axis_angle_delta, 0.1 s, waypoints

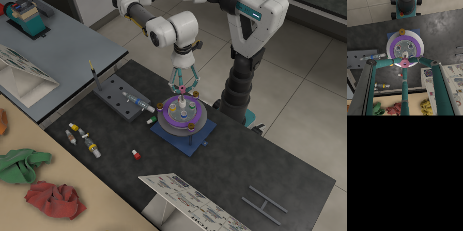R 421 -3 304, 0 -1 -100, 49 87 -1, 22, tips 0 -18 199, 14 8 199, -16 8 199. Base. Camera 902 499 1130, -37 -43 -82, -74 68 -2

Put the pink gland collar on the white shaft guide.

position: 0.0 0.1 -0.7; rotation: 0.46 0.35 0.81 0.3; gripper: 0.8; thumb: 0.0 1.3 -0.4; index: -1.6 -1.0 -0.6; middle: 1.8 -1.1 -0.7
base: 0.1 0.0 0.0
